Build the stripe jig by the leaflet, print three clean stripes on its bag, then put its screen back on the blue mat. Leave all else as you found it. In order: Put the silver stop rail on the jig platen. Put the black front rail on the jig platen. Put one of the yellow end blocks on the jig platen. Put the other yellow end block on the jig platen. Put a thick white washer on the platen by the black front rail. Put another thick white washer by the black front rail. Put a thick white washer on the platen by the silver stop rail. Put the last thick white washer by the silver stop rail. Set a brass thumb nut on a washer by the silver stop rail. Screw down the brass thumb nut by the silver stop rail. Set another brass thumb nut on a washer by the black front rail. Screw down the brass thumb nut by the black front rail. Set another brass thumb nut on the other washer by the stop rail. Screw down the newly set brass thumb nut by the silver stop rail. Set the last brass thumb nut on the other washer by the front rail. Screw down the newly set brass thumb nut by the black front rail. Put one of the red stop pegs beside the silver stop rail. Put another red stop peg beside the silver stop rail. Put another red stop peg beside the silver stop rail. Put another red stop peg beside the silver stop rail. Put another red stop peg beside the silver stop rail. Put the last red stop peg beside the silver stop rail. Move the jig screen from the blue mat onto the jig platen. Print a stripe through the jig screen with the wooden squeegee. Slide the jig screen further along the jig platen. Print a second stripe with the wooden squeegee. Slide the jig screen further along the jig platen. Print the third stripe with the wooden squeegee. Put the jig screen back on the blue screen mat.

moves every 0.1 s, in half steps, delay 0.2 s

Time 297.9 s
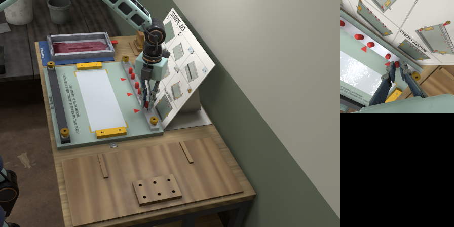C539 R503719531500600500594500467014e433598520

R501508501
R501508501
R500508500
R500508500
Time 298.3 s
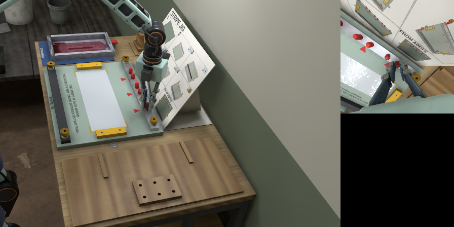C539 R503720531500600500594500467014e433599520

R500508500
R500506500
hold
hold
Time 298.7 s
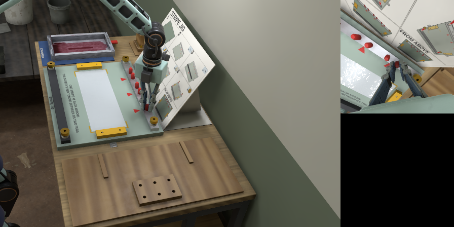C539 R503722531500600500594500467014e434600520

R500502500500500500511
hold
hold
hold
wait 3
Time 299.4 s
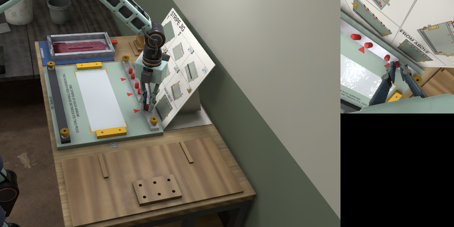C539 R503722531500600500594500467016e434600520

hold
R499496501
R500484500
R499466501500498500500
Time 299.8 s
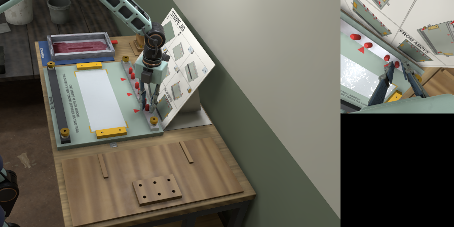C539 R503722531500600500594500467025e434600520

R496450504500494500500
R485452511500482500503
R469468522500464500500
R450484540500444500500
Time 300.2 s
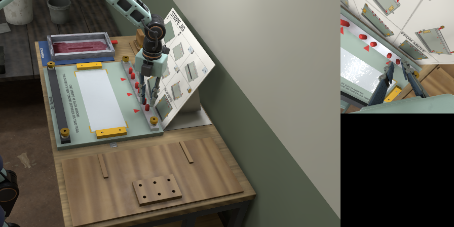C539 R503714532500600500595500470025e432596520

R432494553499422501500
R420498564499406501500
R416500568500402503500
R411498569500398503500
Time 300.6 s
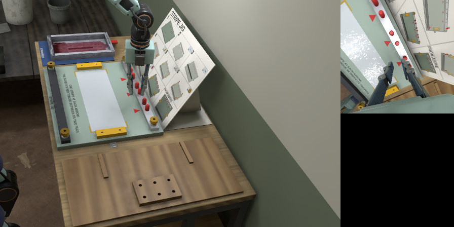C539 R490711541500600500598500519028e425588520

R407498573501394501500
R408498571501396501500
R410500570500396500500
R414500566500402500500
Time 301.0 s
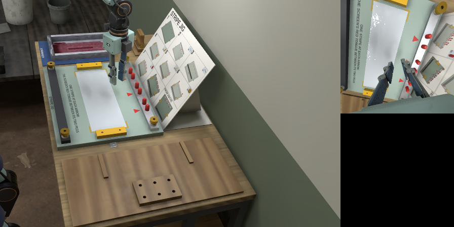C539 R471710556500600500557500582028e418582521

R425498560500412503500
R436500549500426503500
R453504537501444501500
R466508525501462501500
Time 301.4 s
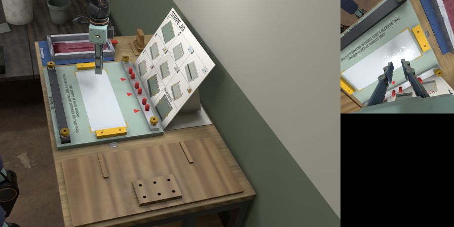C539 R453710570500600500490500599028e412579523

R482512513500482500500
R496512504500494500500
R500508500
hold
